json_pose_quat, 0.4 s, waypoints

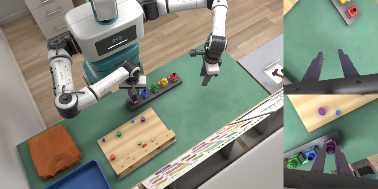R 307 -19 89, 0 0 -100, -52 -85 0, 23. L 455 293 196, 0 0 -100, -88 48 0, 45. Base. Camera 836 -251 1178, -42 22 -88, 51 86 -3
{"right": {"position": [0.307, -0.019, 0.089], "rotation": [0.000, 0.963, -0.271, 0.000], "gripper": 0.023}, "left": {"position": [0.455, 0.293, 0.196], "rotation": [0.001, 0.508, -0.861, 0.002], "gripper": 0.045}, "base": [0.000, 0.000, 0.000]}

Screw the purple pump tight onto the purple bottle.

{"right": {"position": [0.307, -0.020, 0.089], "rotation": [0.000, 0.876, -0.483, -0.001], "gripper": 0.033}, "left": {"position": [0.455, 0.292, 0.196]}}
